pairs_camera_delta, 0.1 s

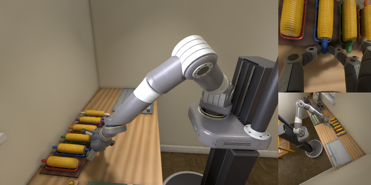R -250 298 802, -55 60 58, 11 -64 76, 11, tips 0 -19 175, 30 95 176, 0 15 178, -30 94 177. Base. Camera 660, 1 -90 -43

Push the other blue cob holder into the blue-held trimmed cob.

position x=-4 y=-1 z=+0 rotation rx=+0.0 ry=-0.1 rz=+0.0 grip=-11 thumb thumb_x=+0 thumb_y=+9 thumb_z=-3 index index_x=+0 index_y=+0 index_z=+0 middle middle_x=+0 middle_y=-14 middle_z=-6 ring ring_x=+0 ring_y=+1 ring_z=-1 | base forward=+0 left=+0 turn_left=+0.0
